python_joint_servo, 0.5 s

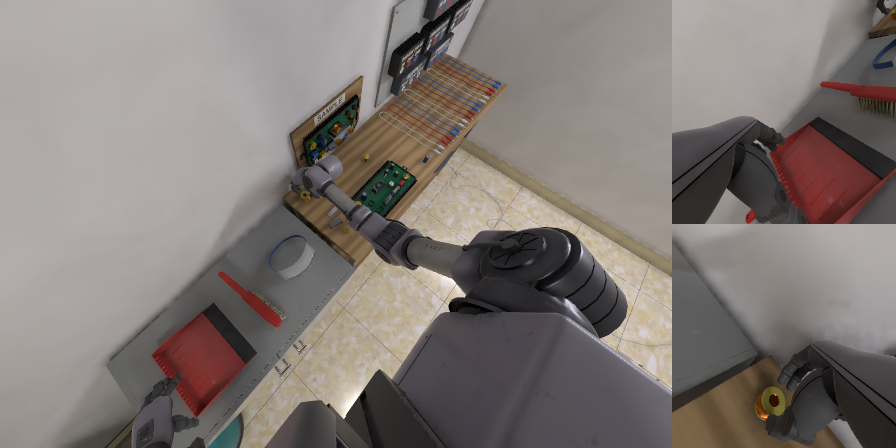R joints 21 8 70 23 -58 -27, 592 -296 861, 0 0 -100, 94 34 0, 41, tips 15 19 124, 23 75 125, 5 75 125, -11 40 66, -27 37 60. L joints -35 46 131 16 -51 25, 345 373 974, 6 7 -100, -98 17 -5, 96, tips 15 12 123, 26 -105 124, 5 -106 125, -16 -106 122, -40 -102 103. Torso joints 578. Base. Camera 197 -42 1666, 24 -27 -93, -75 -66 0
right.servo_j([0.369, 0.132, 1.229, 0.401, -1.010, -0.466])
right.gripper.move(0.041)
right.move_thumb(0.015, 0.019, 0.124)
right.move_index(0.023, 0.075, 0.125)
right.move_middle(0.005, 0.075, 0.125)
right.move_ring(-0.011, 0.040, 0.066)
right.move_little(-0.027, 0.037, 0.060)
left.servo_j([-0.619, 0.802, 2.290, 0.282, -0.887, 0.434])
left.gripper.move(0.096)
left.move_thumb(0.015, 0.012, 0.123)
left.move_index(0.026, -0.105, 0.124)
left.move_middle(0.005, -0.106, 0.125)
left.move_ring(-0.016, -0.106, 0.122)
left.move_little(-0.040, -0.102, 0.103)
torso.move(0.578)
base.move(0.000, 0.000, 0.000)

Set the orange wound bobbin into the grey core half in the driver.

right.servo_j([0.368, 0.120, 1.179, 0.400, -0.960, -0.486])
right.gripper.move(0.017)
right.move_thumb(0.015, 0.026, 0.124)
right.move_index(0.023, 0.069, 0.125)
right.move_middle(0.005, 0.069, 0.125)
right.move_ring(-0.012, 0.041, 0.065)
right.move_little(-0.027, 0.038, 0.059)
left.servo_j([-0.620, 0.802, 2.290, 0.281, -0.886, 0.436])
